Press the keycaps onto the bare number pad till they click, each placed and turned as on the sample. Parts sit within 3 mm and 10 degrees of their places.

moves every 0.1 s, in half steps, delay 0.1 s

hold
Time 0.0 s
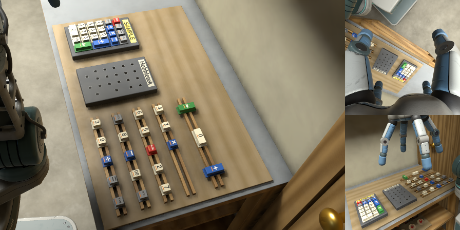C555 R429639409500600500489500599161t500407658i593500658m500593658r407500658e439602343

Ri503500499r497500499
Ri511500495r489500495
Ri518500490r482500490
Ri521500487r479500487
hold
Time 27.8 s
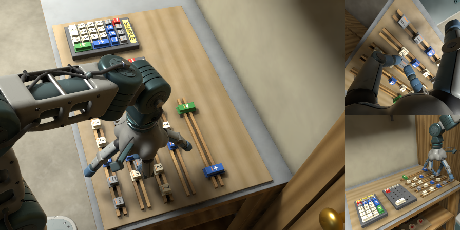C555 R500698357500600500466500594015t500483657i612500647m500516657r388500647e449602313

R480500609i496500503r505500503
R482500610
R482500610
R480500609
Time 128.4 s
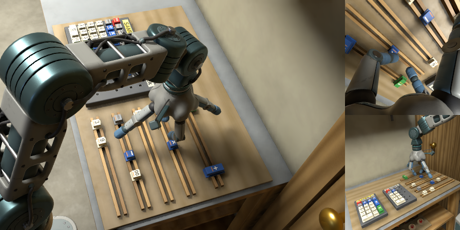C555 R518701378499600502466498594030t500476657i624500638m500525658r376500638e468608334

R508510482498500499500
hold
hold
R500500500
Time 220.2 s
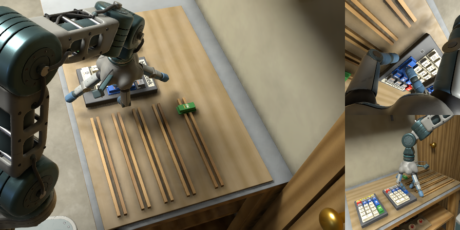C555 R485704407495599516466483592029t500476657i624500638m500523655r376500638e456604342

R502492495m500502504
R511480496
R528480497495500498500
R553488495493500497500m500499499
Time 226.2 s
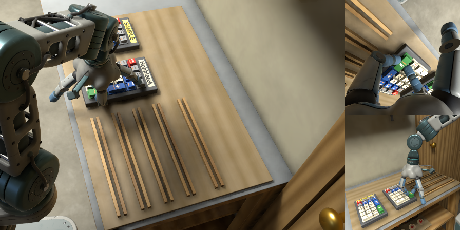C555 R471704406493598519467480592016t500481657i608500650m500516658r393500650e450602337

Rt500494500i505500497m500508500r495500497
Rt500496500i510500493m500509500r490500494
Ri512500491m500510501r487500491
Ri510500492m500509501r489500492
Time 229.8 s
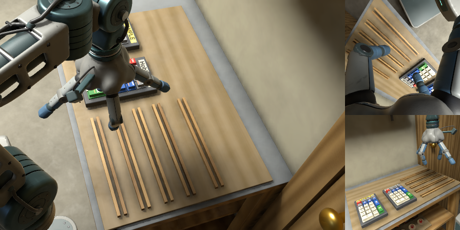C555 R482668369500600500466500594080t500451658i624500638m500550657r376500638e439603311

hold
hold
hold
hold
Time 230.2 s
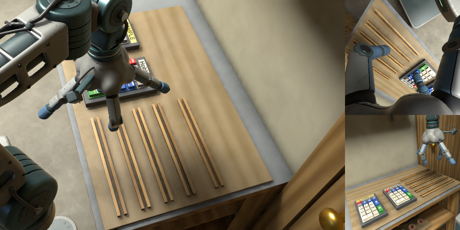C555 R482668369500600500466500594080t500451658i624500638m500550657r376500638e439603311

hold
hold
hold
hold
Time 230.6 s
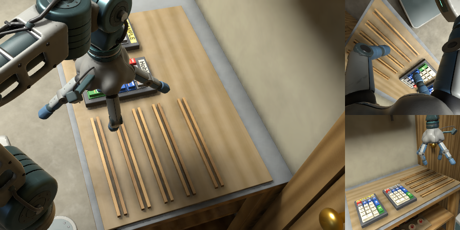C555 R482668369500600500466500594080t500451658i624500638m500550657r376500638e439603311

hold
hold
hold
hold
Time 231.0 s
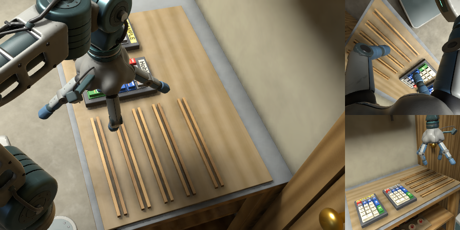C555 R482668369500600500466500594080t500451658i624500638m500550657r376500638e439603311

done
